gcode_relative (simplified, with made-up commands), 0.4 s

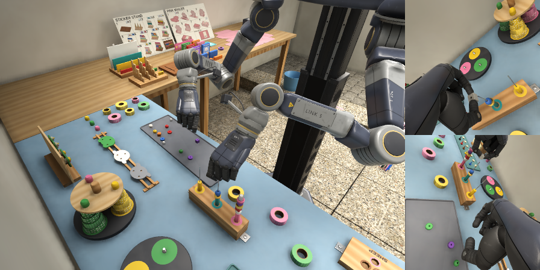R 474 -162 943, 2 2 -100, 62 78 3, 10, tips 18 29 106, 18 65 108, 7 43 74, -10 40 66, -21 39 59. L 574 73 962, 3 0 -100, -100 0 -3, 3, tips 17 -33 106, 18 -59 108, 7 -44 66, -10 -41 59, -22 -41 54. Base. Camera 907 356 1444, -53 -58 -62, -74 67 0

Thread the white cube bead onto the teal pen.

T1 G91 G1 X0.0 Y0.0 Z0.0 A0.0 B0.0 C0.0 S10.9
T2 G91 G1 X8.3 Y5.7 Z0.2 A0.0 B-0.1 C1.1 S0.1
